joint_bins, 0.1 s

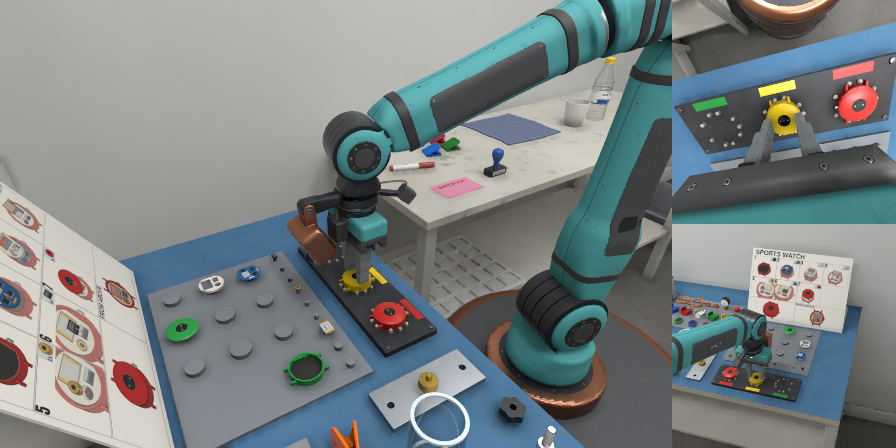R joints 4 -11 123 0 68 -15, 514 -29 843, 0 0 -100, -20 98 0, 31. Camera 707 527 1302, -23 -82 -53, -96 29 -3

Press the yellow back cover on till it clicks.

128 128 129 128 127 128 16
